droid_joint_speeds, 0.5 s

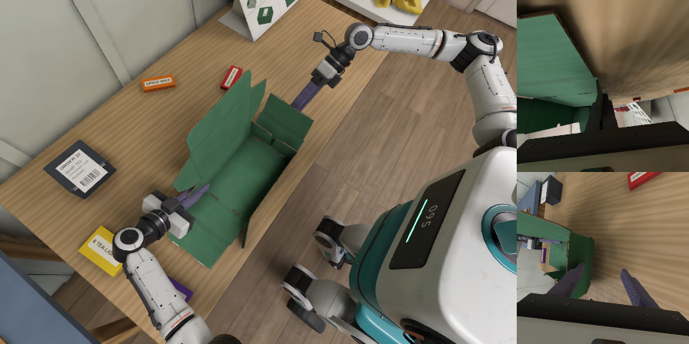R joints 84 65 -89 95 118 -59 23, 513 -219 98, 18 62 -77, 2 -78 -63, 88. L joints 60 35 -61 52 126 -75 90, 584 140 32, 3 -87 -50, 100 3 0, 2. Torso joints 285. Base. Camera 354 276 743, 17 -36 -92, -79 -60 9

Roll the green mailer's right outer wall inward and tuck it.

[-0.31, 0.00, 0.02, 0.29, -0.11, 0.99, 0.19, 0.39, 0.01, 0.00, -0.02, 0.02, -0.05, 0.02, 0.03, 1.00, 0.000, 0.000, 0.000, 0.000]
